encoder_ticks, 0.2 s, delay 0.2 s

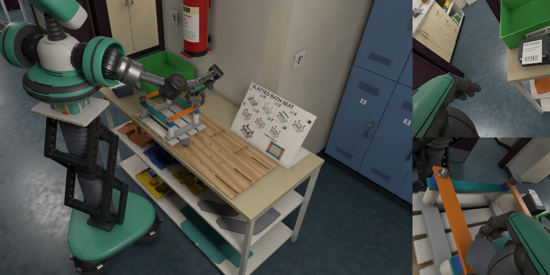R joints 39 46 -29 49 86 -98 -117, 438 -415 174, 1 0 -100, -24 97 0, 47, tips 15 15 124, 24 77 125, 7 77 125, -10 40 66, -21 39 60. L joints 28 121 -54 138 58 -27 54, 329 378 331, 0 0 -100, -100 -1 0, 96, tips 15 12 123, 21 -106 124, 4 -106 125, -13 -107 122, -28 -104 102. Torso joints 420. Base. Camera -978 -984 1220, 72 26 -65, 35 -94 2
2493,2569,1720,2605,3031,931,715,47,15,15,124,24,77,125,7,77,125,-10,40,66,-21,39,60,2372,3425,1436,3616,2713,1746,2662,96,15,12,123,21,-106,124,4,-106,125,-13,-107,122,-28,-104,102,420,0,0,2048

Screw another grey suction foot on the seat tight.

2524,2553,1702,2569,3013,904,681,46,15,17,124,24,77,125,7,77,125,-10,41,66,-21,39,59,2371,3424,1437,3614,2716,1747,2660,96,15,12,123,21,-106,124,4,-106,125,-13,-107,122,-28,-104,102,420,0,0,2048
